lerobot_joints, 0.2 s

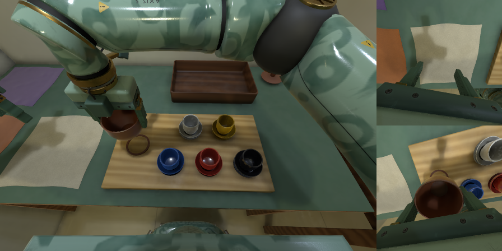R joints 113 -15 -88 80 -116 110 -121, 398 159 147, -1 1 -100, 0 -100 -1, 88. L joints 103 86 -78 111 137 -124 53, 425 456 143, 1 0 -100, -27 -96 0, 73. Torso joints 217. Base. Head 0 56. Camera 192 1 438, 56 0 -83, 0 -100 0
{"right_j1.pos": 113.2, "right_j2.pos": -14.8, "right_j3.pos": -87.8, "right_j4.pos": 79.9, "right_j5.pos": -116.3, "right_j6.pos": 110.4, "right_j7.pos": -120.5, "right_grip.pos": 80, "left_j1.pos": 102.9, "left_j2.pos": 86.2, "left_j3.pos": -78.3, "left_j4.pos": 111.3, "left_j5.pos": 136.7, "left_j6.pos": -123.7, "left_j7.pos": 53.0, "left_grip.pos": 66, "t1.pos": 217.0, "forward.pos": 0.0, "left.pos": 0.0, "turn_left.pos": 0.0, "pan.pos": 0.0, "tilt.pos": 56.1}

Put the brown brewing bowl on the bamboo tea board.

{"right_j1.pos": 112.3, "right_j2.pos": -14.9, "right_j3.pos": -88.3, "right_j4.pos": 80.1, "right_j5.pos": -116.7, "right_j6.pos": 109.6, "right_j7.pos": -119.9, "right_grip.pos": 75, "left_j1.pos": 102.9, "left_j2.pos": 86.2, "left_j3.pos": -78.3, "left_j4.pos": 111.3, "left_j5.pos": 136.7, "left_j6.pos": -123.7, "left_j7.pos": 52.9, "left_grip.pos": 66, "t1.pos": 217.0, "forward.pos": 0.0, "left.pos": 0.0, "turn_left.pos": 0.0, "pan.pos": 0.0, "tilt.pos": 56.0}
